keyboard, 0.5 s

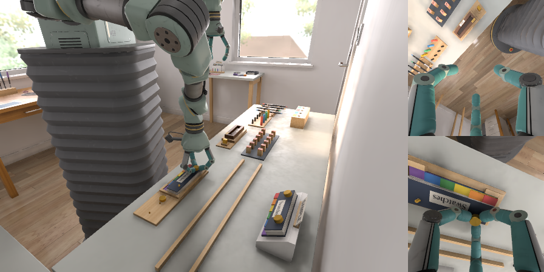R -38 431 640, 0 100 0, 65 0 76, 16, tips 0 -17 133, 14 8 132, -13 8 132. L 44 106 1059, 0 100 0, -71 0 -70, 75, tips 0 46 146, 39 -23 146, -39 -23 146. Base. Camera 460, -1 43 90, 100 3 0

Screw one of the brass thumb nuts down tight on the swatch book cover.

R> a1 f1 e60 x16 thumb 0 3 0 index -2 -1 0 middle 2 -2 -1 L> x1
